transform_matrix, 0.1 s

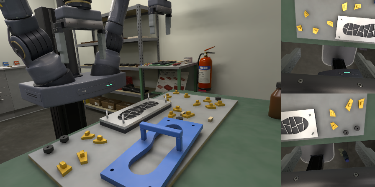R 400 -195 252, 0 0 -100, 0 -100 0, 110. L 403 189 330, 0 0 -100, 0 -100 0, 110. Base. Camera 831 -477 266, -62 74 -25, 77 63 -6
right matrix: 1.000 0.000 -0.002 0.400 0.000 -1.000 0.000 -0.195 -0.002 0.000 -1.000 0.252; gripper: 0.110
left matrix: 1.000 0.000 -0.002 0.403 0.000 -1.000 0.000 0.189 -0.002 0.000 -1.000 0.330; gripper: 0.110
base: 0.000 0.000 0.000

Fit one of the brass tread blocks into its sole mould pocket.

right matrix: 1.000 0.000 -0.001 0.400 0.000 -1.000 0.000 -0.196 -0.001 0.000 -1.000 0.227
left matrix: 1.000 0.000 -0.001 0.403 0.000 -1.000 0.000 0.189 -0.001 0.000 -1.000 0.306
